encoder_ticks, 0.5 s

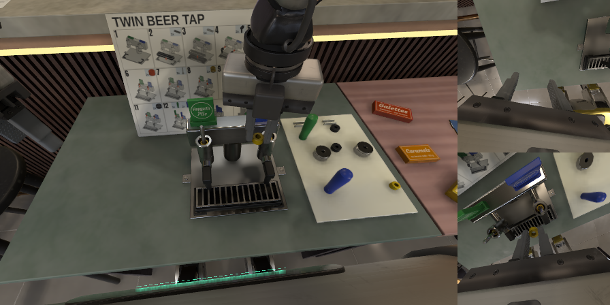R joints 114 33 -96 125 -70 85 -74, 308 -79 192, 0 -1 -100, -27 -96 1, 18. L joints 95 72 -73 128 -75 106 -142, 321 274 210, 0 0 -100, -35 -94 0, 59. Torso joints 332. Base. Head -6 55. Camera 112 -7 428, 57 -6 -82, -10 -99 0
3340,2418,955,3470,1252,3013,1203,18,3130,2863,1214,3502,1195,3253,437,59,332,0,0,2048,1980,2675

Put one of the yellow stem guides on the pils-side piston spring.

3356,2208,985,3243,1297,3033,1193,16,3132,2862,1215,3501,1197,3254,437,59,331,0,0,2048,1978,2674
